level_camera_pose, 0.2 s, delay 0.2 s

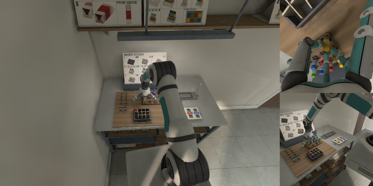R 43 872 669, 0 100 0, -5 0 100, 30, tips 0 -23 146, 112 -37 130, 13 19 146, -14 18 146, -112 -36 130. Base. Camera 961, 0 77 64, 100 0 0
R511718417500600500495500600030t500500500i500500500m500500500r500500500l500500500 B500500500

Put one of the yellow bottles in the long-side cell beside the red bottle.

R511719417500600500495500600019t500505501i501500498m496495500r504496500l499500498
